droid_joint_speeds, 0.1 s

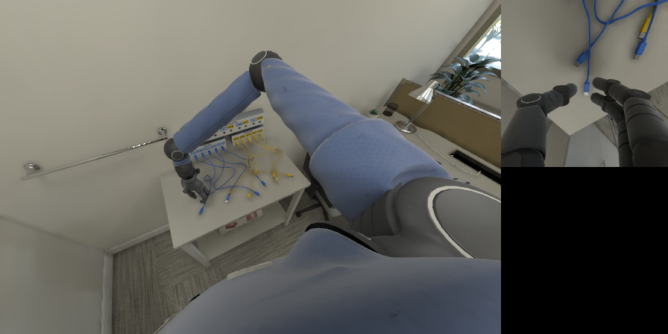R joints 89 15 -122 103 -58 -8 -53, 648 15 106, 0 1 -100, -66 -75 -1, 25, tips 0 -24 177, 15 23 178, -15 23 178. Torso joints 891. Base. Head -27 51. Camera 126 -37 921, 56 -28 -78, -45 -89 0

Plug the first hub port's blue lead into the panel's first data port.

[-0.14, -0.12, -0.04, 0.00, 0.01, -0.12, 0.00, 0.84, 0.000, 0.000, 0.000, 0.000, 0.000, 0.000, 0.000, 0.000, 0.000, 0.000, 0.000, 0.000, 0.00, 0.00, 0.00]
